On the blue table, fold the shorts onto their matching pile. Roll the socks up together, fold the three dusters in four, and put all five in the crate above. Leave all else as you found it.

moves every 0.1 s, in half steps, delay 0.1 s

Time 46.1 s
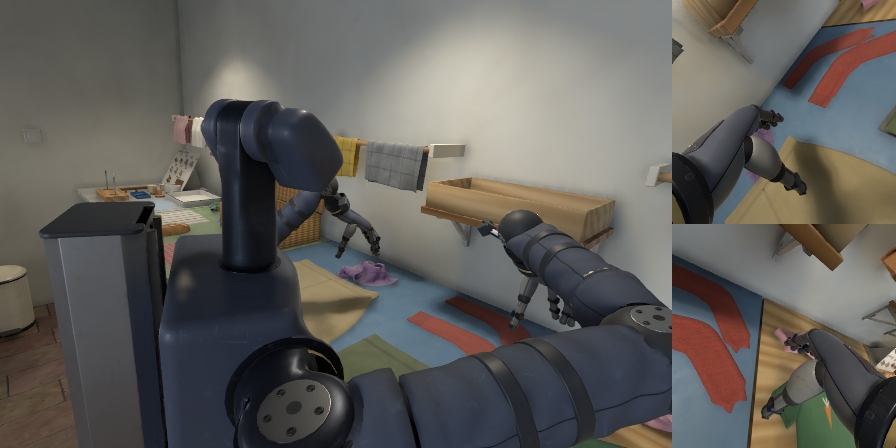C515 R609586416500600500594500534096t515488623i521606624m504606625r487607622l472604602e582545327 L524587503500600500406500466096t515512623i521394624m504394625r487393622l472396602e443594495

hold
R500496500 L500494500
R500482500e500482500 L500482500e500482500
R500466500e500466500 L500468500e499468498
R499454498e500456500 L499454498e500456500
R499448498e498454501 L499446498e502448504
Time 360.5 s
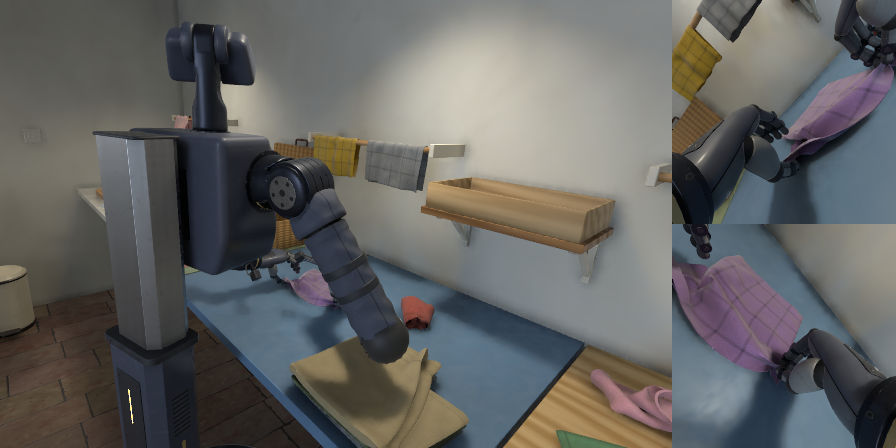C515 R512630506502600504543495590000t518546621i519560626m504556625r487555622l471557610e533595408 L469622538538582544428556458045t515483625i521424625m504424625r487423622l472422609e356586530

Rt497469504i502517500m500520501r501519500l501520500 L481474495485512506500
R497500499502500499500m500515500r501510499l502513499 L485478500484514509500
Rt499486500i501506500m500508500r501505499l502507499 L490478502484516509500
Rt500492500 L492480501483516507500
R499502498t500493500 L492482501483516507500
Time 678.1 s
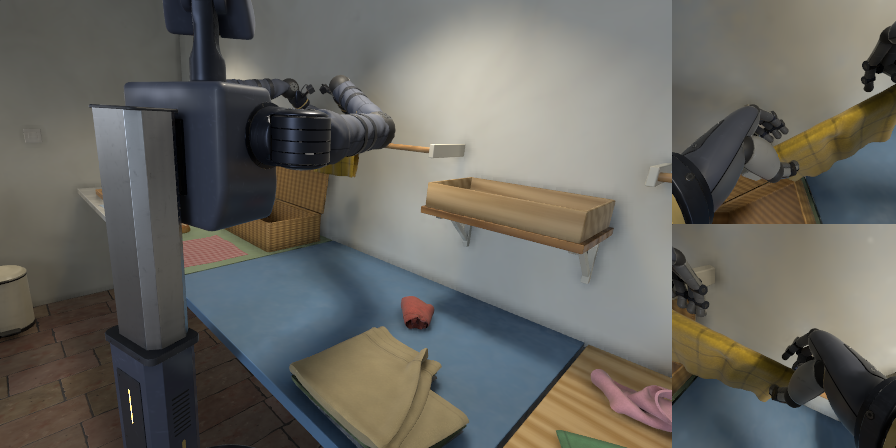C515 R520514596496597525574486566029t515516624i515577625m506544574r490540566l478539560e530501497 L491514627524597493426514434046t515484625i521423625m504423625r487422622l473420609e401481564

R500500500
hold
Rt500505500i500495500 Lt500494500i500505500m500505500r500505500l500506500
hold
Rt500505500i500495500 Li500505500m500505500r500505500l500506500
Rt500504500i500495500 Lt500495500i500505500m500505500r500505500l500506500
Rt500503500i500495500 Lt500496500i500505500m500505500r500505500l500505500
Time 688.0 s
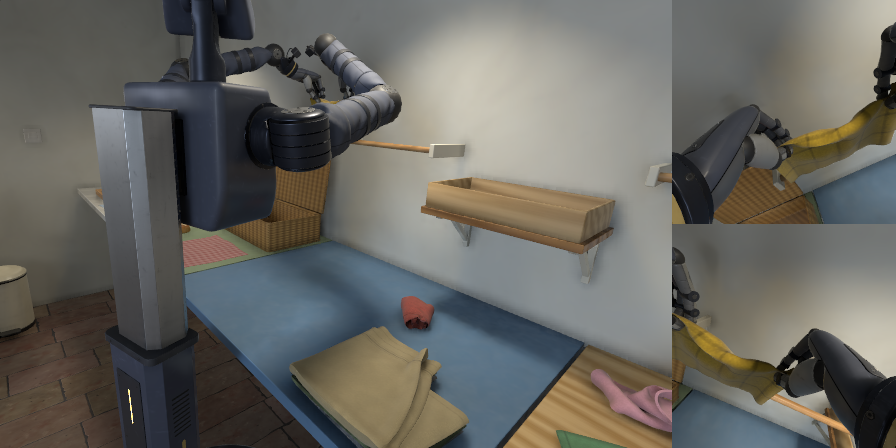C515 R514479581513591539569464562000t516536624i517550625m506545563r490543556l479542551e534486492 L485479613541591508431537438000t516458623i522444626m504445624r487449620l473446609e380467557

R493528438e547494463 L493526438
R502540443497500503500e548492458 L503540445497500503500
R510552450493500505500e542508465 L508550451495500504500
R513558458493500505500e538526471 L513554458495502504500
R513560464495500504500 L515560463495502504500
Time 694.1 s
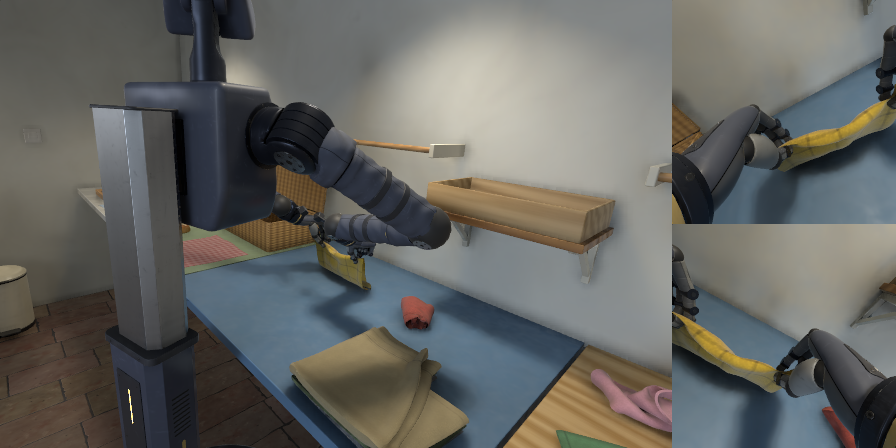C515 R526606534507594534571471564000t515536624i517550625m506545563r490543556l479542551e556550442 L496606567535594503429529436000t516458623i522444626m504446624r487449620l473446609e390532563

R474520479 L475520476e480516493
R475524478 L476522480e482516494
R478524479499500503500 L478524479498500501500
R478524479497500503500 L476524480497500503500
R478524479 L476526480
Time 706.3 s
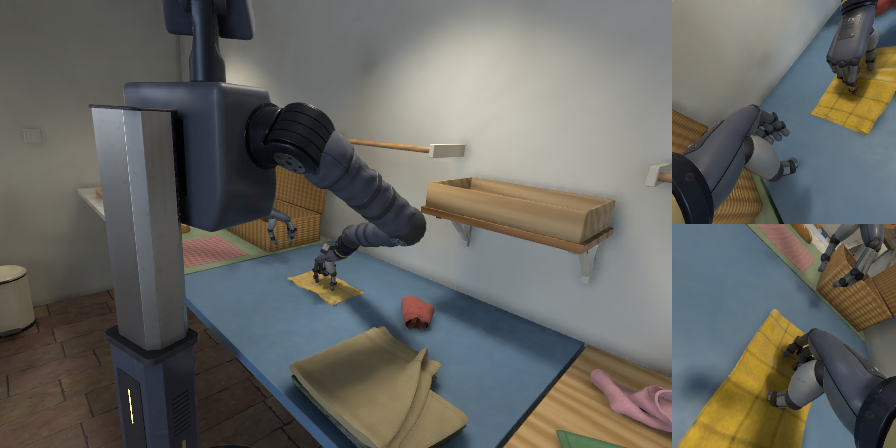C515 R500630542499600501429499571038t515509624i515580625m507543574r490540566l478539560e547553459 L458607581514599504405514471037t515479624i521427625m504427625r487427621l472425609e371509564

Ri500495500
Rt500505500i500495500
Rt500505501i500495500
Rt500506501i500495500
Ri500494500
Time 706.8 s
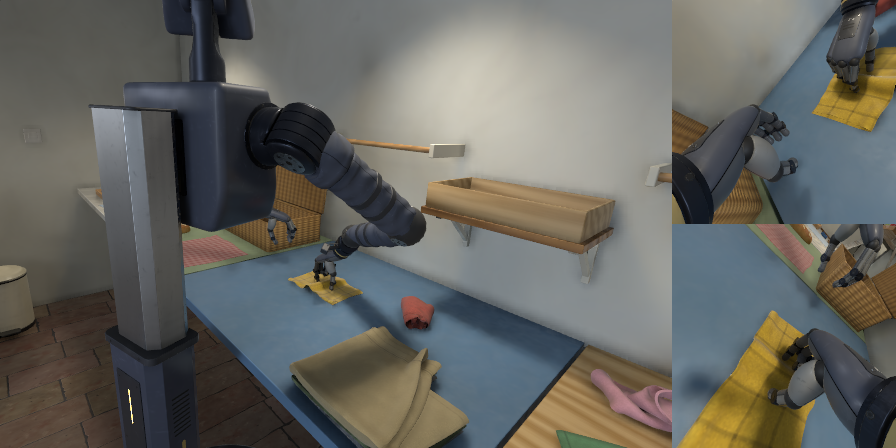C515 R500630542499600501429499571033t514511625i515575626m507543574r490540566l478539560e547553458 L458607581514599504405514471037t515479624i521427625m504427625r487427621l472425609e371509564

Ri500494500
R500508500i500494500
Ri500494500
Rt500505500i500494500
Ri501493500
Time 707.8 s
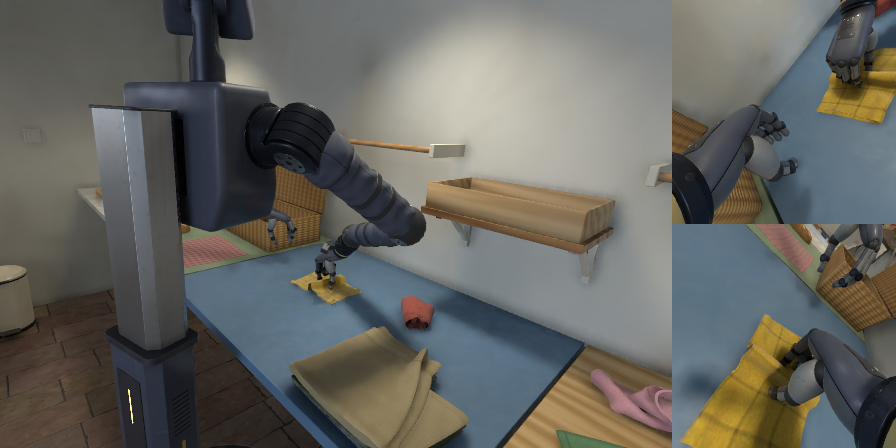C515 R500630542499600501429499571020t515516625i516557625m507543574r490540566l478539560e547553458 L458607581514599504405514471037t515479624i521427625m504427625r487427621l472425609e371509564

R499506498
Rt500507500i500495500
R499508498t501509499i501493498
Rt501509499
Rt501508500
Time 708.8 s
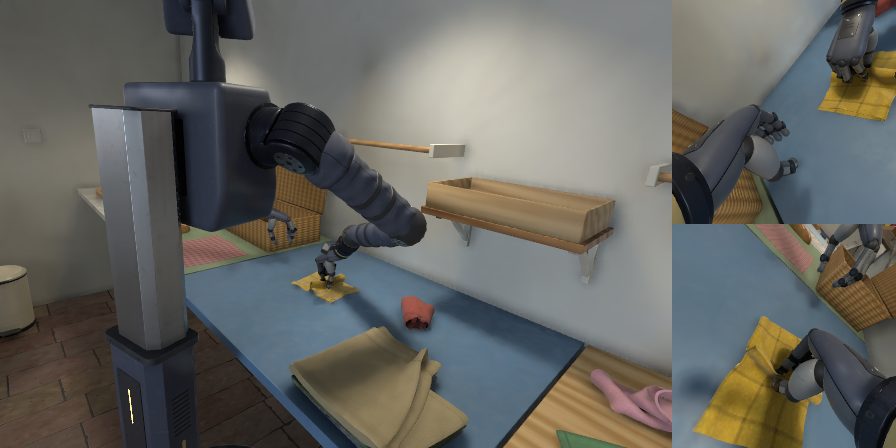C515 R500630542499600501429498571000t515528624i518542623m507543573r490540565l479539558e548553458 L458607581514599504405514471037t515479624i521427625m504427625r487427621l472425609e371509564

R499508498t503530489m500500497r500500497l501500497
Rm500500497r500500497
Rm500500497l501500497
Rm500500497r500500497
Rt503530489m500500497l500500498
Rm500500497r499500497l500500498
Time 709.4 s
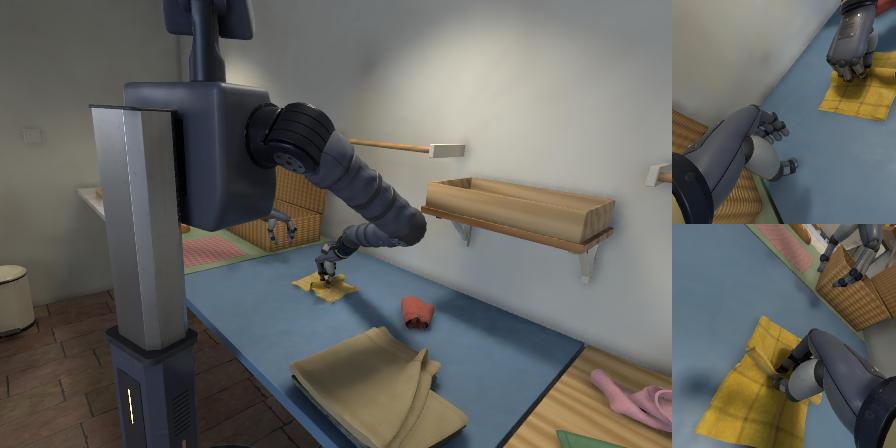C515 R500630542499600501429498571000t515529624i518543623m507544568r491540560l480539554e547553458 L458607581514599504405514471037t515479624i521427625m504427625r487427621l472425609e371509564

R499510498m500500497l500501498
Rm500500497r500501498
R499508498m500501498r500501499l500501499
Rr500501499l500501499
Rm500501499r499501499
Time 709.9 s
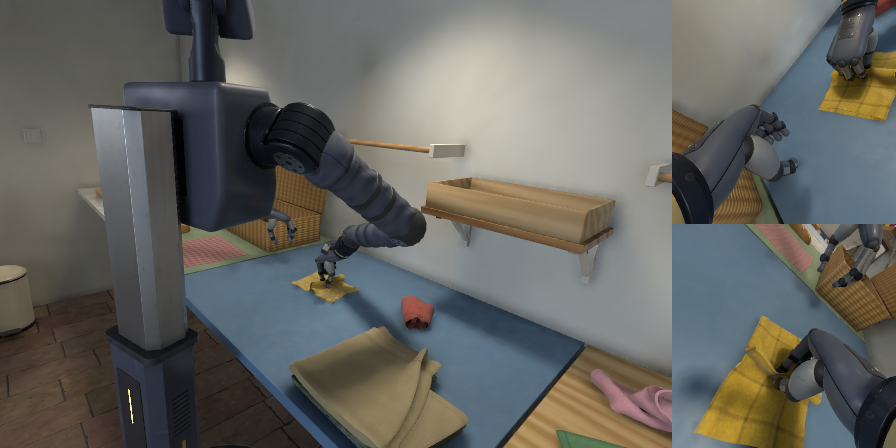C515 R500630542499600501429498571000t515529624i518543623m507544563r490541557l479541552e547553458 L458607581514599504405514471037t515479624i521427625m504427625r487427621l472425609e371509564

Rl500501499
Rr500502499
hold
Rl500501500
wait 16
R499502498
R499494498
R500480500
R502466499
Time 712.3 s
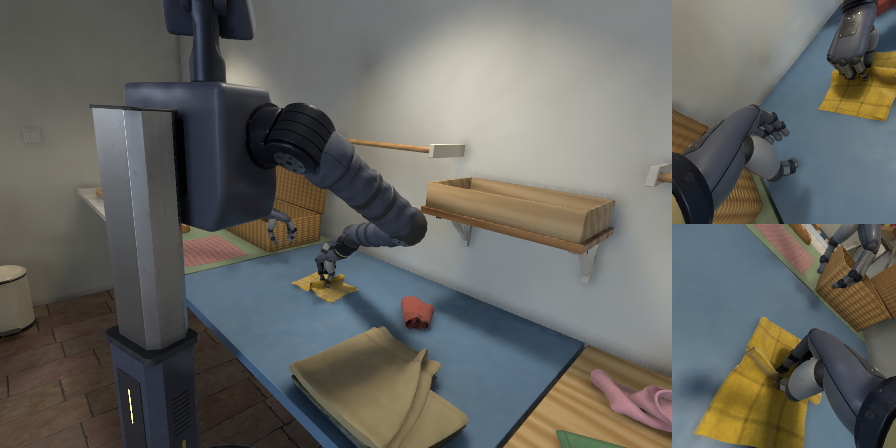C515 R500629541498600501429498571000t514530624i518544623m507545563r490543556l478542551e548552458 L459607581514599503405514471037t515479624i521427625m504427625r487427621l472425609e371509564

R502456499502500499500
R501452497
R501452497
R504452498
R504452498
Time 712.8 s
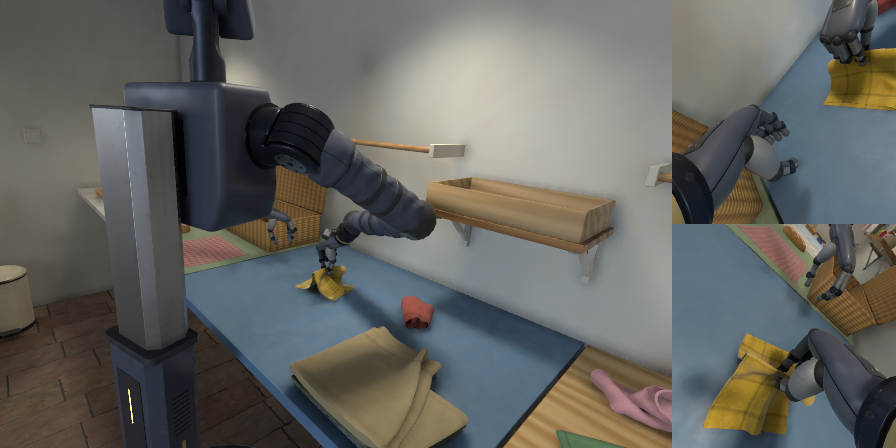C515 R500616541499600502429498571000t514530624i518544623m507545563r490543556l478542551e553547456 L459607581514599504405514471037t515479624i521427625m504427625r487427621l472425609e371509564

R503452497
R503452497501502502500
R503452497e516474496
R503452497
R503454497501500502500
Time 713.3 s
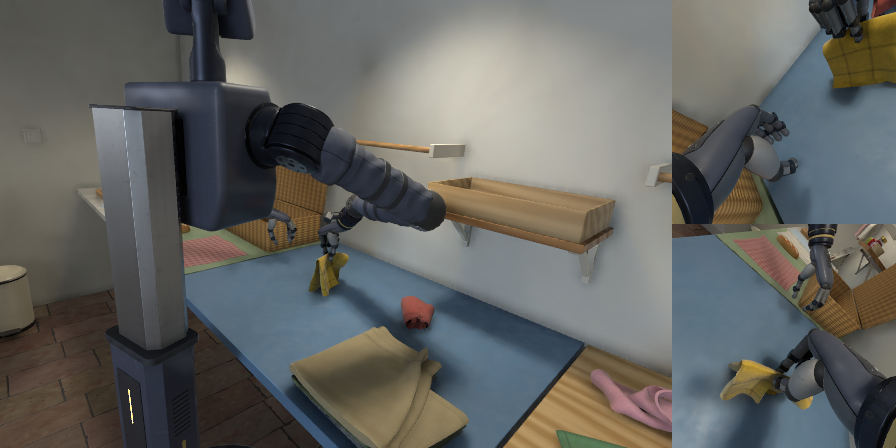C515 R501602540498600502430497571000t514530624i518544623m507545563r490543556l478542551e557541455 L459607581514599504405514471037t515479624i521427625m504427625r487427621l472425609e371509564

R504462498
R504468498
R501476497
R502484499
R500492500
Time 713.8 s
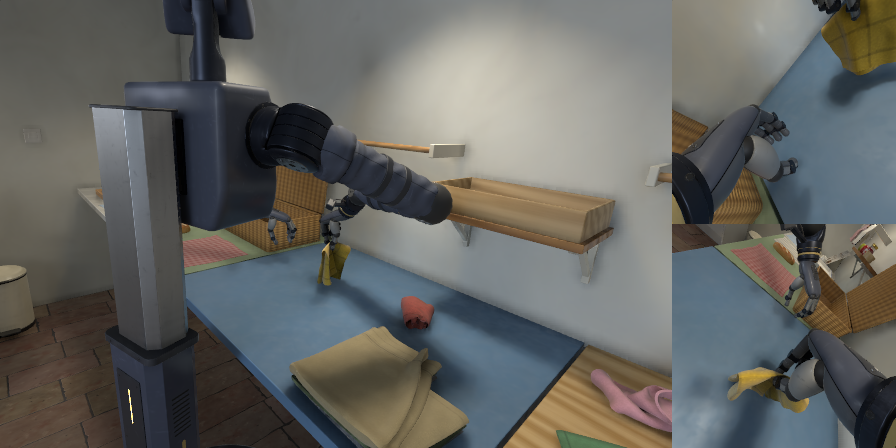C515 R502594540497600503430496571000t514530624i518544623m507545563r490543556l478542551e559537454 L459607581514599504405514471037t515479624i521427625m504427625r487427621l472425609e371509564

hold
hold
hold
hold
hold
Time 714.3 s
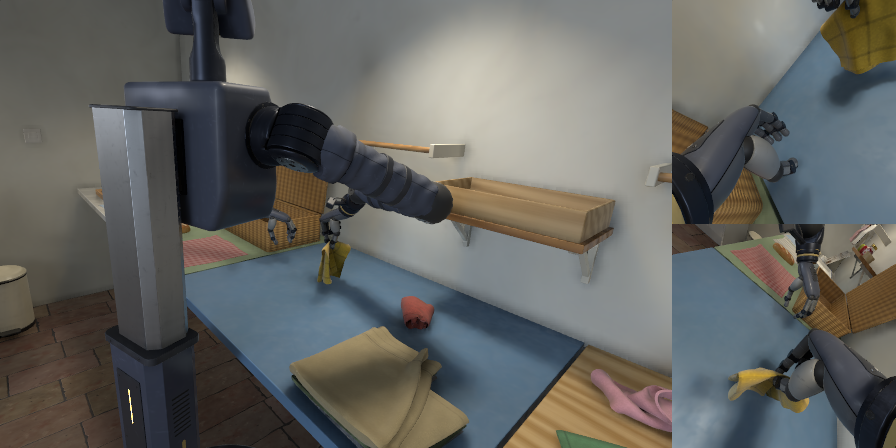C515 R502594540497600503430496571000t514530624i518544623m507545563r490543556l478542551e559537454 L459607581514599504405514471037t515479624i521427625m504427625r487427621l472425609e371509564

hold
hold
hold
hold
hold
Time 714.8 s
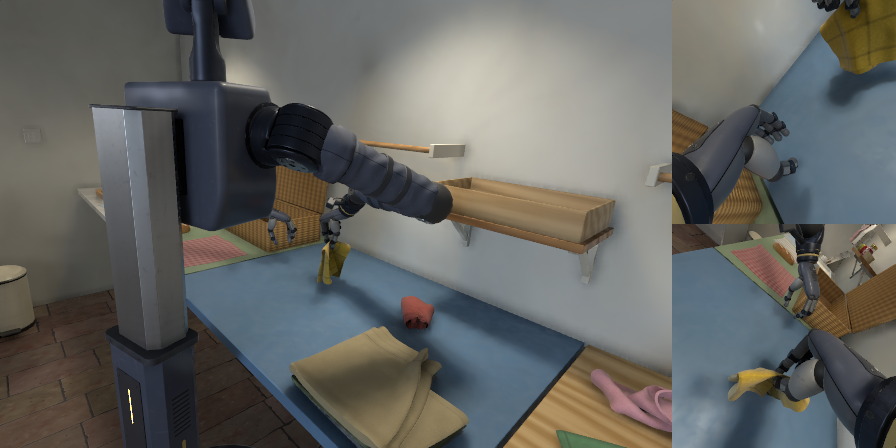C515 R502594540497600503430496571000t514530624i518544623m507545563r490543556l478542551e559537454 L459607581514599504405514471037t515479624i521427625m504427625r487427621l472425609e371509564

hold
hold
hold
hold
hold
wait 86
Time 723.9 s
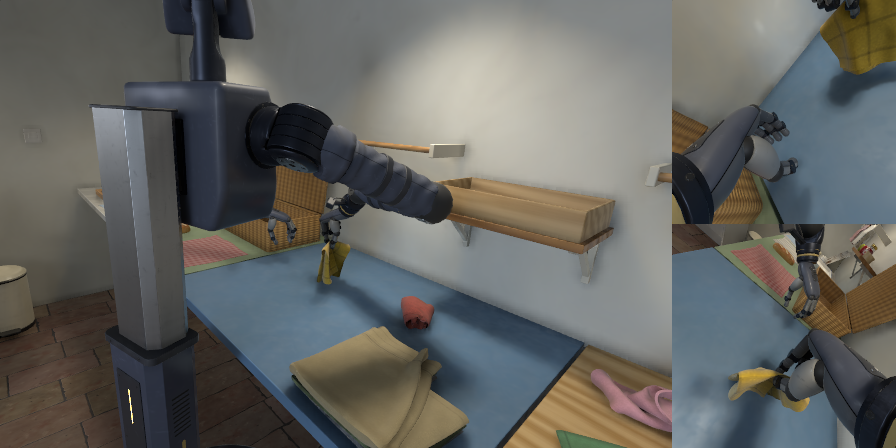C515 R502594540497600503430496571000t514530624i518544623m507545563r490543556l478542551e559537454 L459607581514599504405514471037t515479624i521427625m504427625r487427621l472425609e371509564

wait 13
R503492497500502500500
R507486495
R511480491502502499500
R513474490502502499500
R516468487502504499500
R520462485
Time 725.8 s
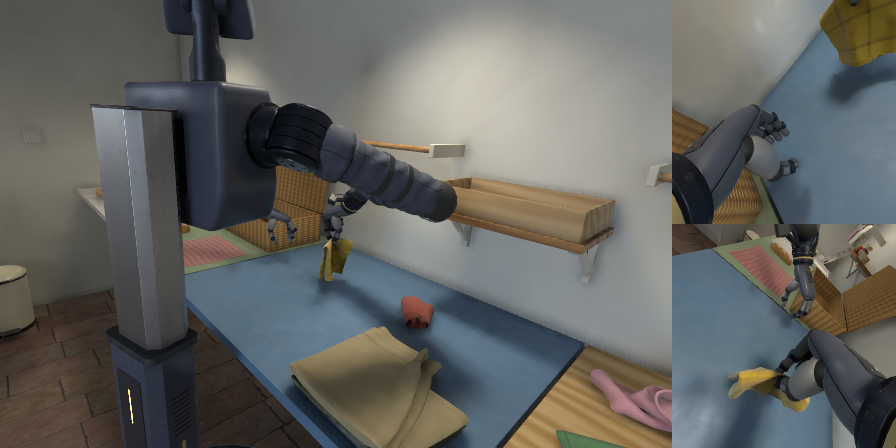C515 R504589538498600504432496573000t514530624i518544623m507545563r490543556l478542551e562534450 L459607581514599504405514471037t515479624i521427625m504427625r487427621l472425609e371509564

R521456483501504502500
R523452482503504501500
R527446478502506499500
R531438476502506499500e519460468
R532434473502506499500
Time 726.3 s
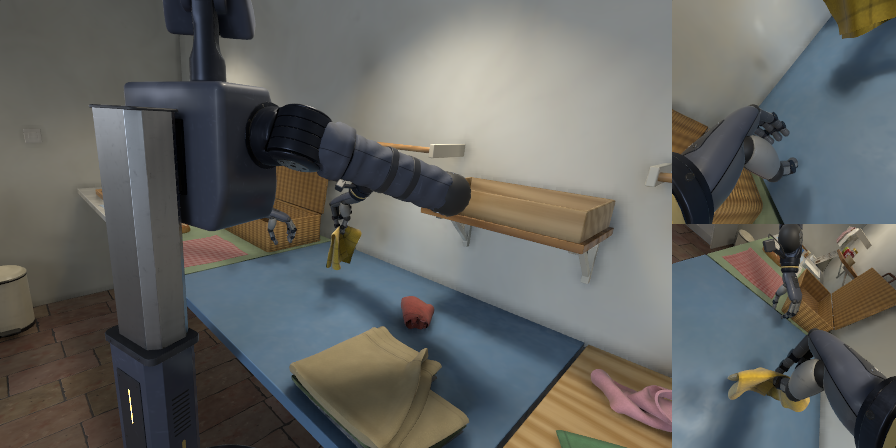C515 R511576533498600506435494576000t514530624i518544623m507545563r490543556l478542551e567527442 L459607581514599503405514471037t515479624i521427625m504427625r487427621l472425609e371509564

R534430473503506501500
R533428471503506501500
R535426470503506501500
R535426470503506501500
R535426470503506501500
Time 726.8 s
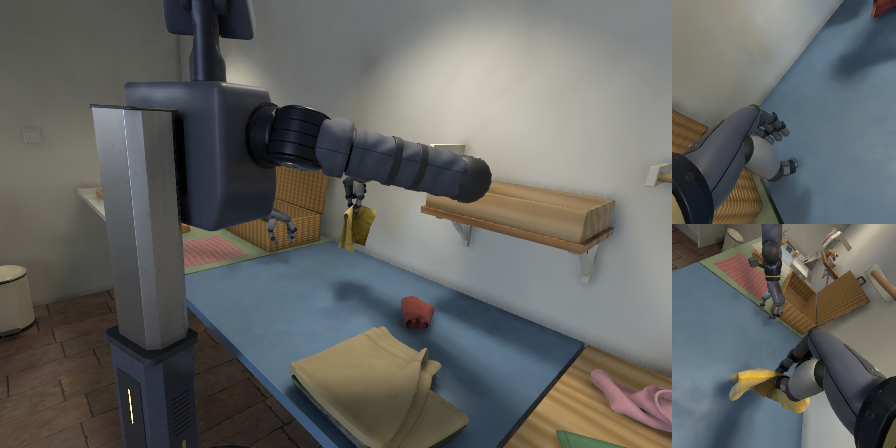C515 R521556525498600509440491579000t514530624i518544623m507545563r490543556l478542551e570518429 L459607581514599503405514471037t515479624i521427625m504427625r487427621l472425609e371509564

R534428468503506501500
R536428467502504499500
R538428467502504499500
R538430467503506501500
R540432466504506500500
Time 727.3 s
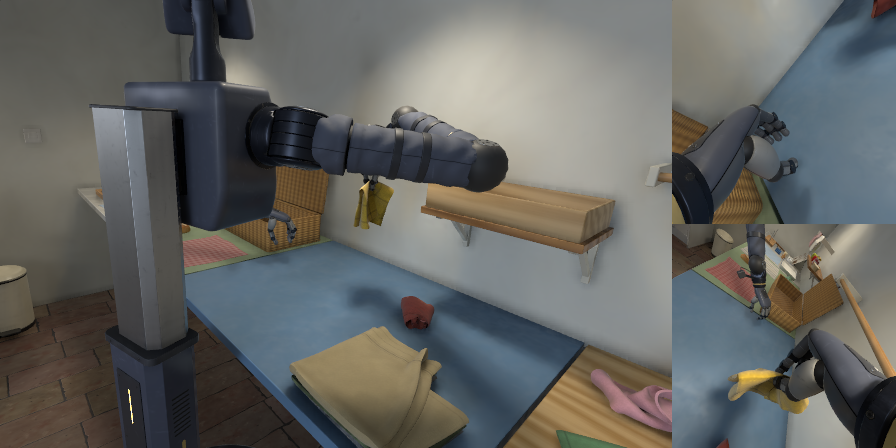C515 R531536516499599512444489582000t514530624i518544623m507545563r490543556l478542551e571510418 L459607581514599504405514471037t515479624i521427625m504427625r487427621l472425609e371509564

R542434465504506500500
R545436464503506501500
R549438462503504501500
R551440461502504499500
R553444460499506498500e492482471
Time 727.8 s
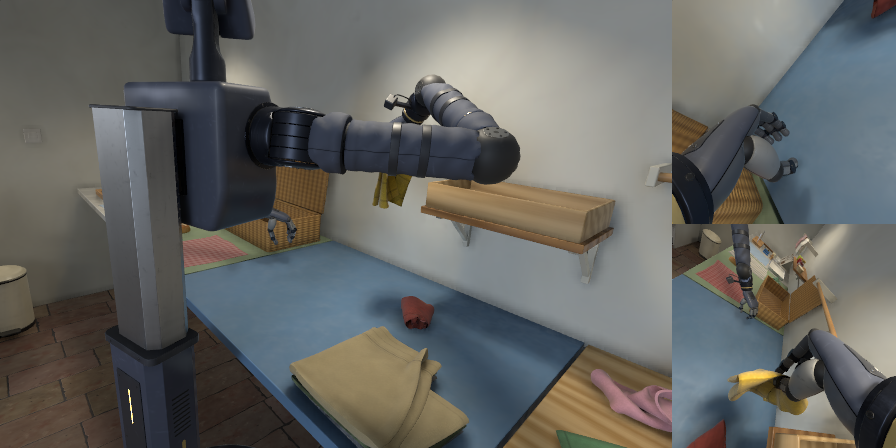C515 R544518506499599516448485584000t514531624i518544623m507545563r490543556l478542551e569506407 L459607581514599504405514471037t515479624i521427625m504427625r487427621l472425609e371509564

R555448460499506498500e491484473
R557452461499506498500e493486477
R562454461499506498500
R564456462499506498500
R568462465501506497500
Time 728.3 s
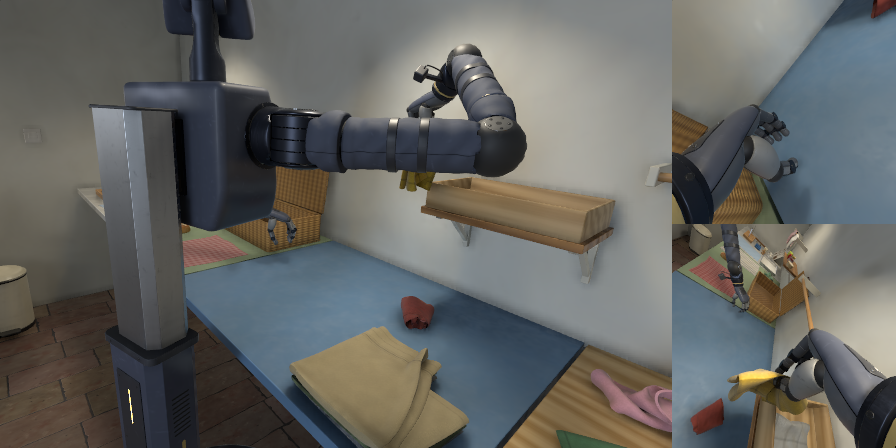C515 R560504495501599517453486587000t514531624i518544623m507545563r490543556l478542551e568502402 L459607581514599504405514471037t515479624i521427625m504427625r487427621l472425609e371509564

R571466468
R575470471499504498500
R579474476499506498500
R580480479497506499500
R582484483497504497500
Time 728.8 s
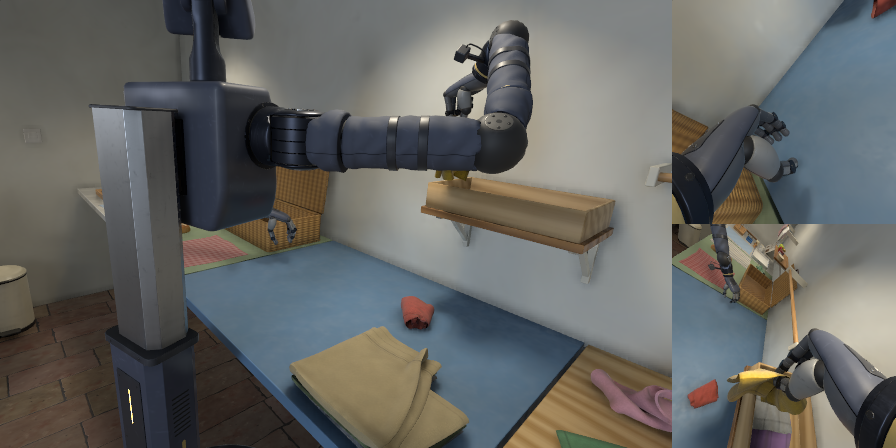C515 R581496487503598517457486589000t514531624i518544623m507545563r490543556l478542551e568501404 L459607581514599504405514471037t515479624i521427625m504427625r487427621l472425609e371509564

R582490489497504497500
R581496492495504498500
R576506496495504498500
R572514500496504495500
R562520504496504495500e502486530
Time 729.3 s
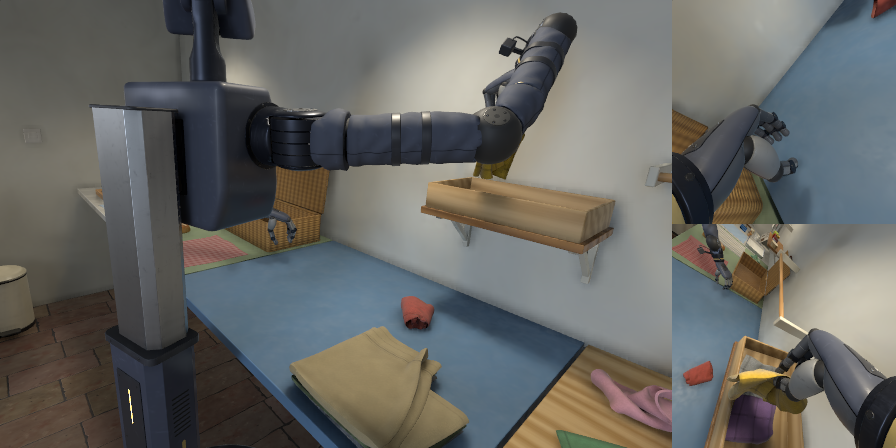C515 R603495485504599513460489591000t513531624i518544623m507545563r490543556l478542551e570498416 L459607581514599504405514471037t515479624i521427625m504427625r487427621l472425609e371509564

R554526505495502498500
R544532506496502500500
R536534509496502500500
R529532507495502498500
R523530508496502500500
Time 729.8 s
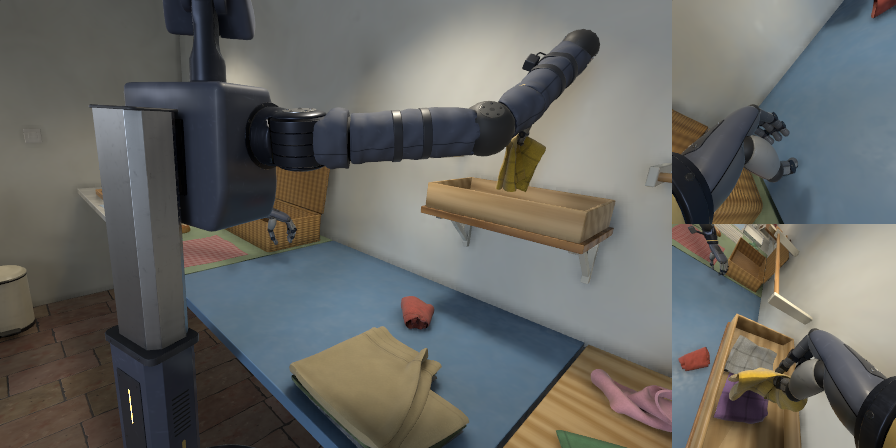C515 R616503486505599509462493592000t513531624i518544623m507545563r490543556l478542551e571496423 L459607581514599504405514471037t515479624i521427625m504427625r487427621l472425609e371509564

R518526506496502500500
R515520505
R512516504
R508512503498500501500
R504506500
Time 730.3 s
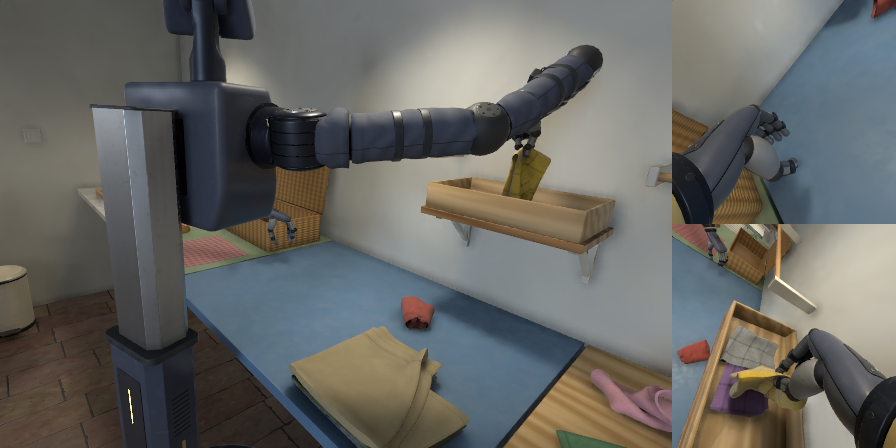C515 R620509487505600506463496593000t513531624i518544623m507545563r490543556l478542551e571496427 L459607581514599504405514471037t515479624i521427625m504427625r487427621l472425609e371509564

hold
hold
hold
hold
hold
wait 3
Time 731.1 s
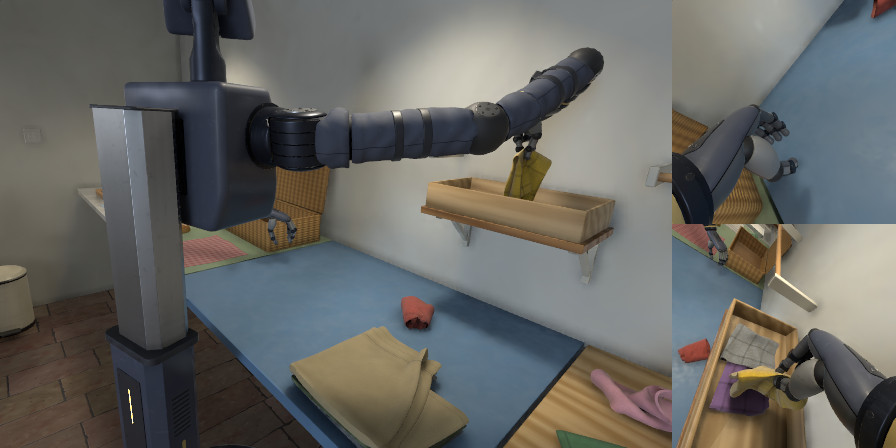C515 R621510487505600506463496593000t513531624i518544623m507545563r490543556l478542551e571496427 L459607581514599504405514471037t515479624i521427625m504427625r487427621l472425609e371509564

hold
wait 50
R500502500
R500506500
R501510497
R503514497497498499500
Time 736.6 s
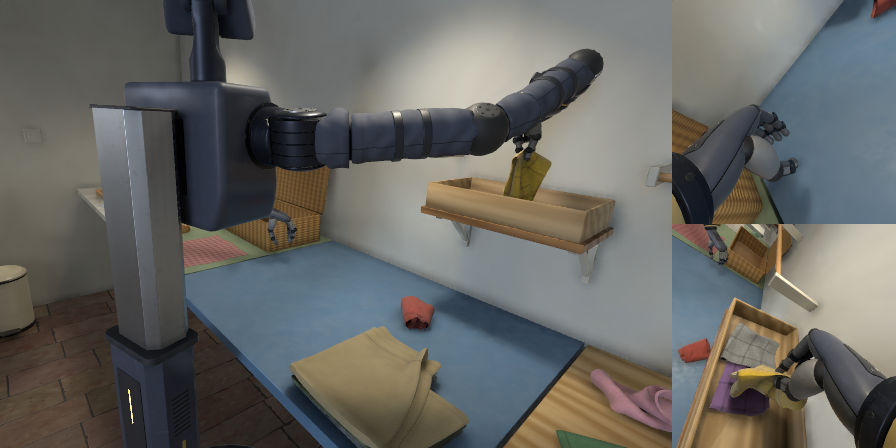C515 R621511487505600506463496593000t513531624i518545623m507545563r490543556l478542551e571497427 L459607581514599504405514471037t515479624i521427625m504427625r487427621l472425609e371509564

R503518497
R501522497496500502500
R498524501496498502500
R494524507496496500500
R489518515495496498500
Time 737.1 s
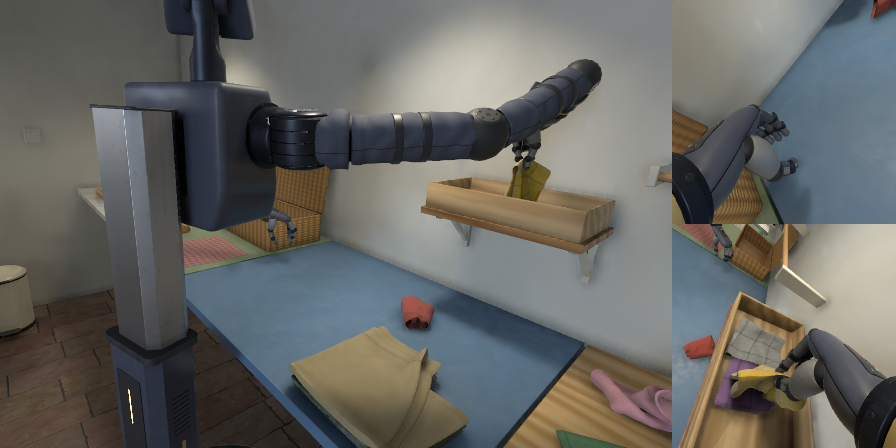C515 R621517487505600502461500592000t513531624i518545623m507545563r490543556l478542551e571499427 L459607581514599504405514471037t515479624i521427625m504427625r487427621l472425609e371509564

R483512520493496499500
R480506524494496500500
R480504526496494500500
R480504524496494500500
R480504524496496500500
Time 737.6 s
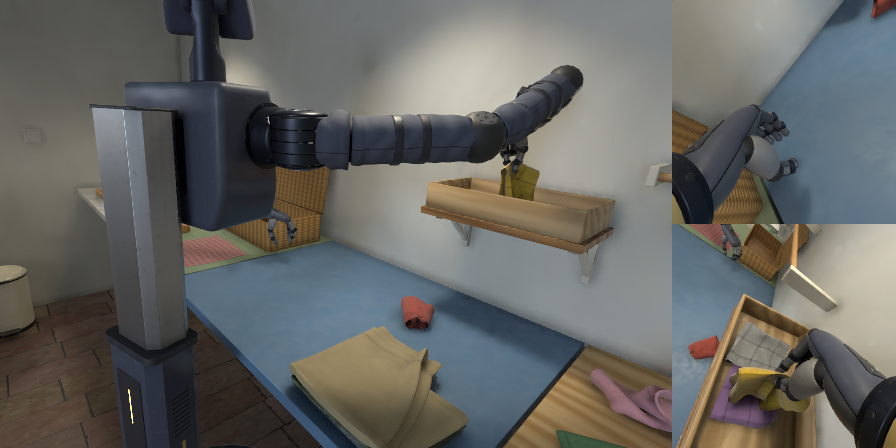C515 R616519493505600497456505590000t513531624i518545623m507545563r490543556l478542551e571500430 L459607581514599504405514471037t515479624i521427625m504427625r487427621l472425609e371509564

R481506523497496499500
R481508523498494501500e499498507
R481510523496494502500
R483512522496494500500
R483514520497494499500
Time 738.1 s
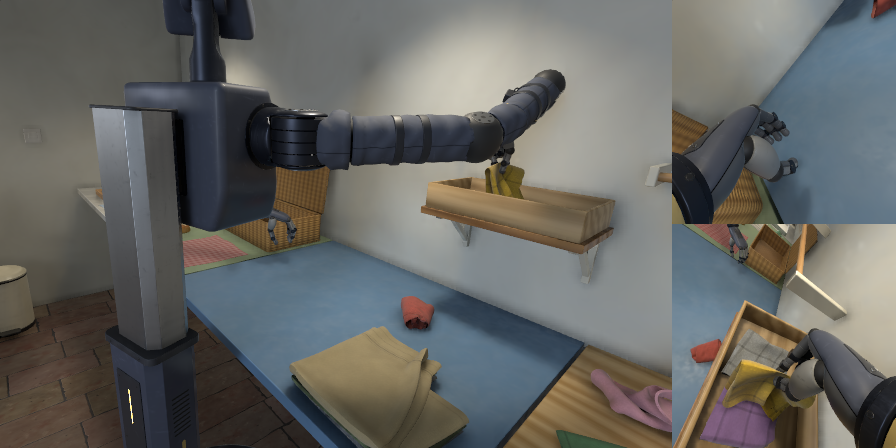C515 R611522500506600494452508587000t513531624i518545623m507545563r490543556l478542551e571500433 L459607581514599504405514471037t515479624i521427625m504427625r487427621l472425609e371509564

R483516520498494501500
R484516520498494501500
R485516521498494501500
R484518520498496501500
R486520519498496501500
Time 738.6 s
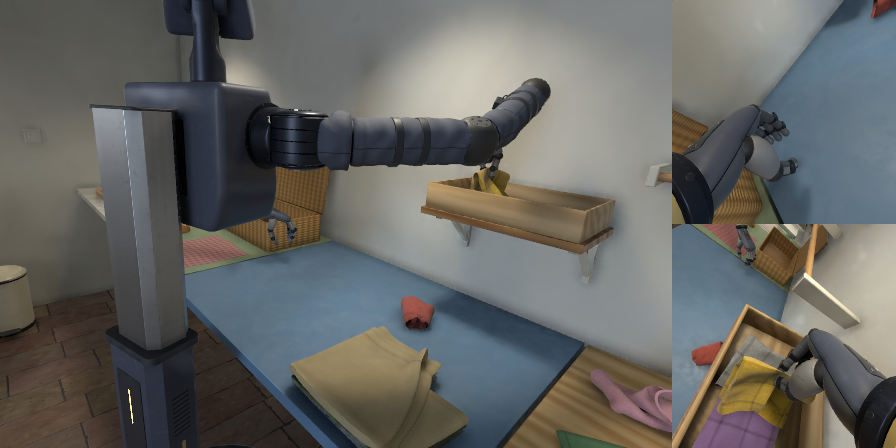C515 R606527505506600492447510584000t513531624i518545623m507545563r490543556l478542551e570503436 L459607581514599504405514471037t515479624i521427625m504427625r487427621l472425609e371509564

R487520516498496501500
R488518514500496500500
R491516510500496500500
R492516508
R494514507500498500500
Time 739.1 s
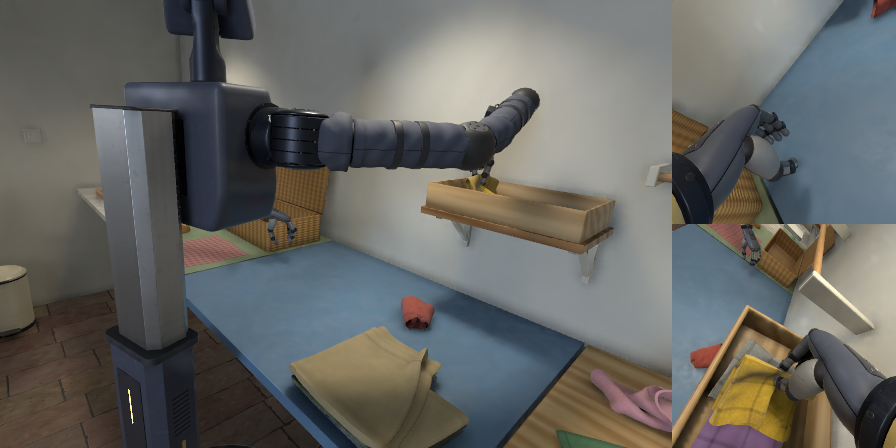C515 R603532509506599491444510582000t513531624i518545623m507545563r490543556l478542551e570505438 L459607581514599504405514471037t515479624i521427625m504427625r487427621l472425609e371509564

R495510504
R497506503500498500500
R499504503
R498504501
hold
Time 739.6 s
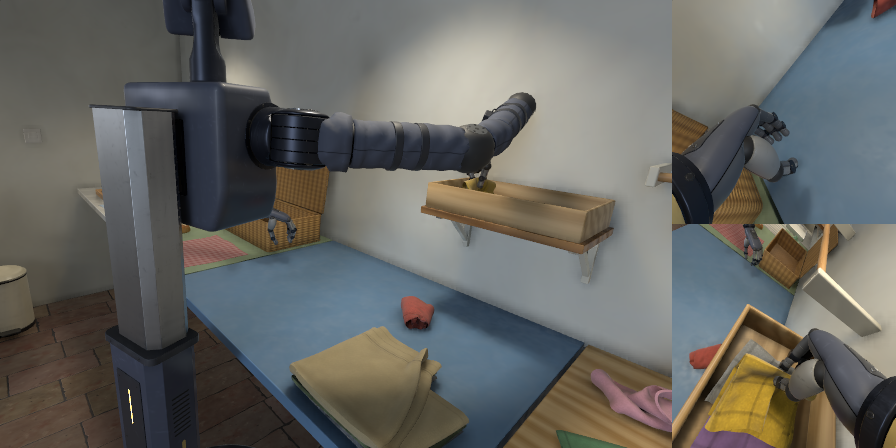C515 R603534510506599491443510582000t513531624i518545623m507545563r490543556l478542551e570506438 L459607581514599504405514471037t515479624i521427625m504427625r487427621l472425609e371509564

hold
R500498500
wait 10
R498504501
R497508503500498500500
R496512506
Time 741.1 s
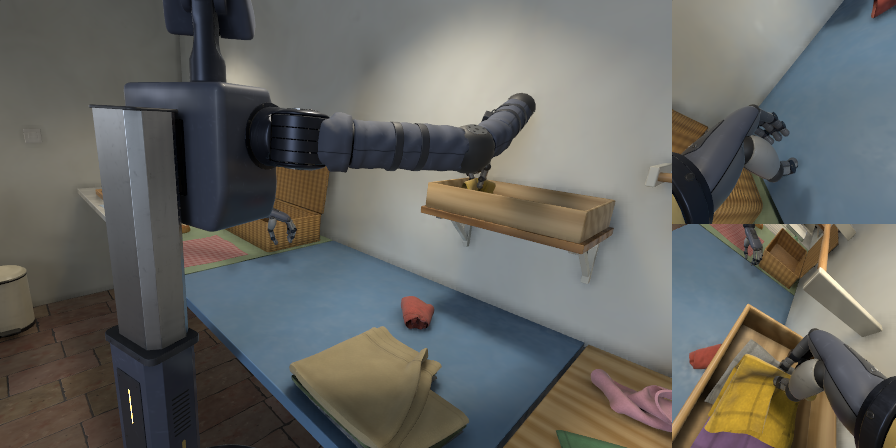C515 R602534510506599491443510582000t513531624i518545623m507545563r490543556l478542551e570506438 L459607581514599504405514471037t515479624i521427625m504427625r487427621l472425609e371509564

R494516507500498500500
R494518507
R496518506502498499500
R496518506503496501500
R497516503
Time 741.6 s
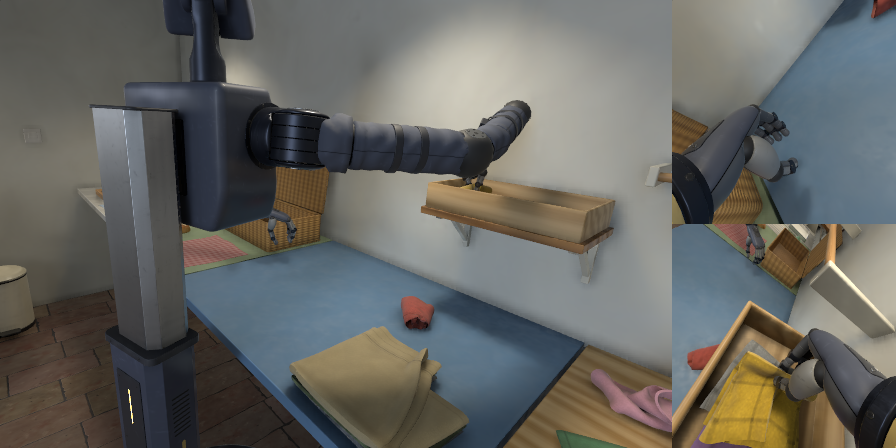C515 R601539512506599492441510580000t513531624i518545623m507545563r490543556l478542551e570509438 L459607581514599504405514471037t515479624i521427625m504427625r487427621l472425609e371509564

R499514503
R499510503
R499504503503500501500
hold
R499500498500500500500
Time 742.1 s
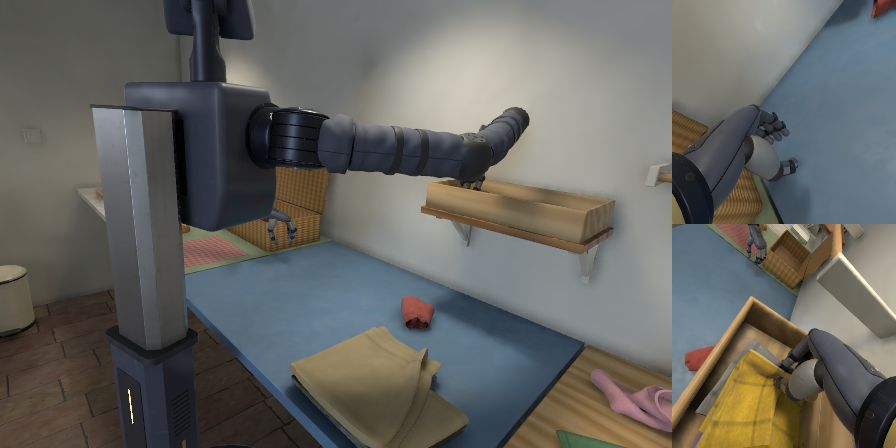C515 R601542513505600494441508580000t513531624i518545623m507545563r490543556l478542551e570510438 L459607581514599504405514471037t515479624i521427625m504427625r487427621l472425609e371509564

hold
R500500500t504527490i505476486
R500498500t503519494i502487493m500500502r500499502l500499501
R498496501t502503499i499510501m500499506r500499503l501498505
R499496503t501492501i497523502m500497509r500498508
R497496503t501489501i496526501m500499508r500499505l500499504
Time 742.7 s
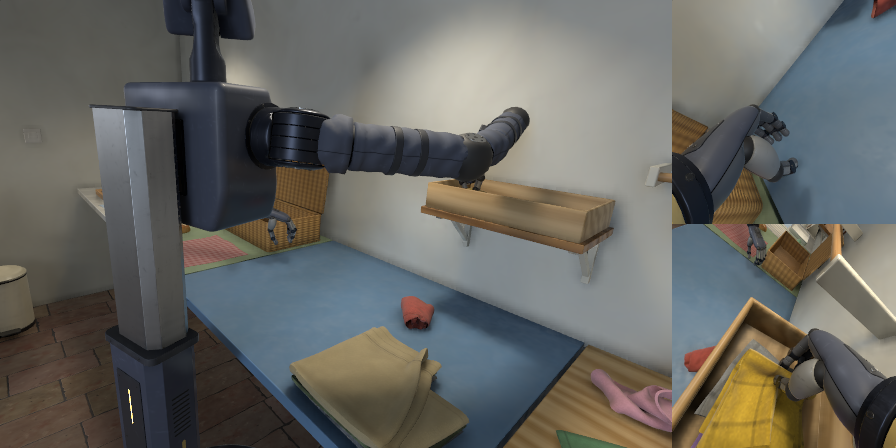C515 R601541513505600493441508580001t515532623i517553624m507543568r490541560l479540555e570510438 L459607581514599504405514471037t515479624i521427625m504427625r487427621l472425609e371509564

R497494503t500488501i497522500m500500503
R497494503t500495500i499509500m500500502r500500502l500500502
R497494503m500500502
R495494504r500500502
R497492503r500500502l500500501
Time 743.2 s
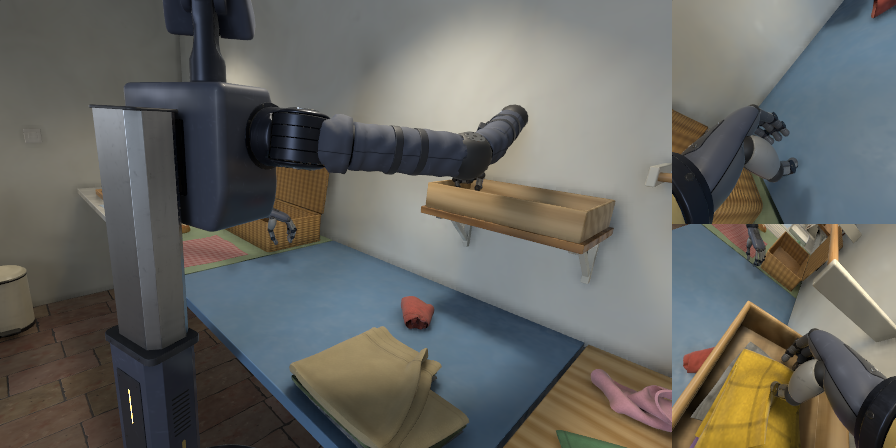C515 R600540514505600493441508580022t515521624i515573625m507543573r490541564l478540558e570510439 L459607581514599504405514471037t515479624i521427625m504427625r487427621l472425609e371509564

R496488502l500500501
R497482499501502502500i500499500
R499476498503504503500
R500470496506506504500l501499501
R501464493506508504500e501486482
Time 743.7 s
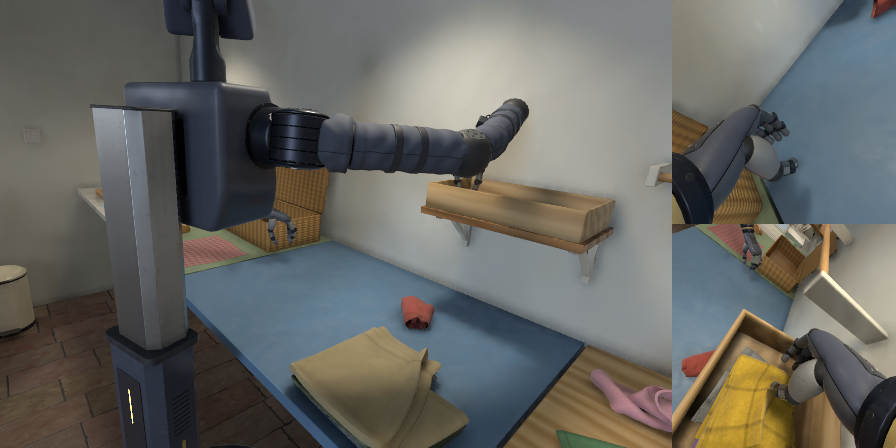C515 R599534514503600496443505582021t515521624i515572625m507543574r490541566l478540559e570508439 L459607581514599504405514471037t515479624i521427625m504427625r487427621l472425609e371509564

R501458491506510504500
R502458488509512505500
R501462487509512505500
R501468487509510505500
R500476489506506504500
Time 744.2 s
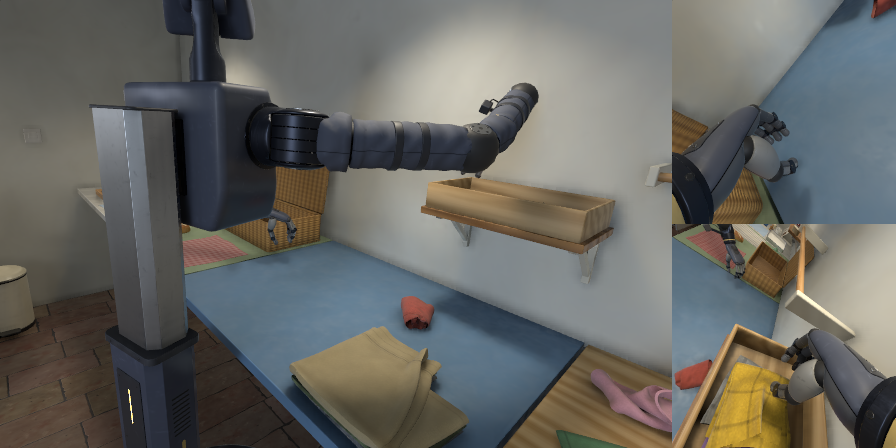C515 R600524511499600503451497587021t515521624i515572625m507543574r490541566l479539559e571505433 L459607581514599504405514471037t515479624i521427625m504427625r487427621l472425609e371509564

R501484493503504503500
R500492496
hold
hold
hold
R502500499500506500500t500497500i500503500
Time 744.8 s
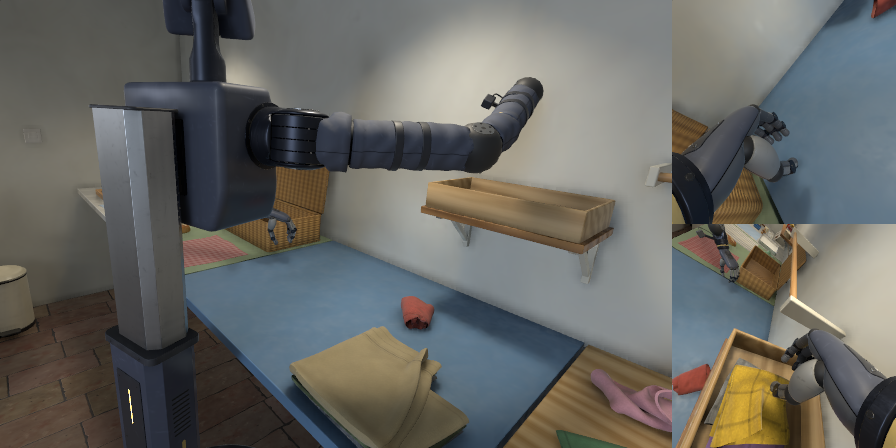C515 R600522510498600505453495588021t515521624i515572625m507543574r490541566l479539559e571505431 L459607581514599504405514471037t515479624i521427625m504427625r487427621l472425609e371509564

R503500497500510500500
R506502493502514499500
R507502491503520501500
R510502487501526502500
R512504486500530500500
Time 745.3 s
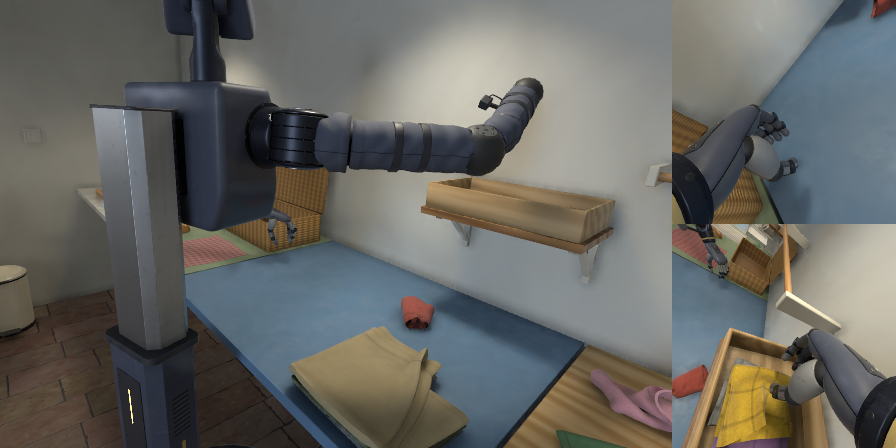C515 R601522509498600506466494594026t515518624i515575625m507543574r490541566l479539559e571506425 L459607581514599504405514471037t515479624i521427625m504427625r487427621l472425609e371509564

R514506486502532499500
R515506483502534499500
R516506482500534500500
R519506483500534500500
R520508485500534500500
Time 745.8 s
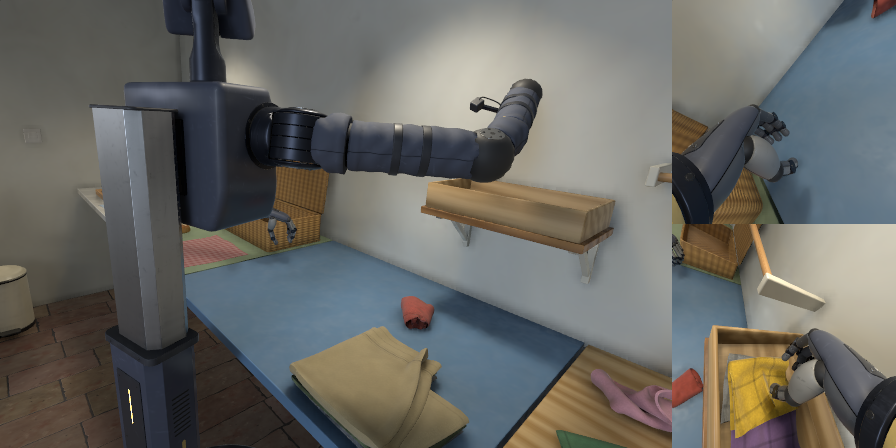C515 R605524504500600506496494600026t515518624i515575625m507543574r490541566l479539559e570507415 L459607581514599504405514471037t515479624i521427625m504427625r487427621l472425609e371509564

R519510483498532501500e496494469
R519512483498532501500
R518514486498534501500
R516520487498534501500
R516524487498534501500
